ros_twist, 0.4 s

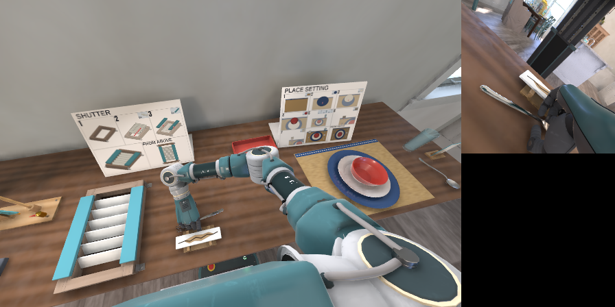R 281 86 0, -21 -5 -98, -96 -20 22, 8, tips 18 31 106, 18 63 108, 6 43 74, -10 40 66, -22 39 60. Base. Camera 124 -16 666, 56 -12 -82, -21 -98 0

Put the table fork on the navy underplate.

twist: {linear: {x: 0.001, y: -0.001, z: 0.007}, angular: {x: 0.00, y: 0.00, z: 0.00}}
gripper: {position: 0.004}
thumb: {thumb_x: 0.000, thumb_y: 0.010, thumb_z: -0.001}
index: {index_x: 0.002, index_y: -0.009, index_z: 0.000}
middle: {middle_x: 0.000, middle_y: 0.000, middle_z: 0.000}
ring: {ring_x: 0.000, ring_y: 0.000, ring_z: 0.000}
little: {little_x: 0.000, little_y: 0.000, little_z: 0.000}
cmd_vel: {linear: {x: 0.000, y: 0.000}, angular: {z: 0.000}}
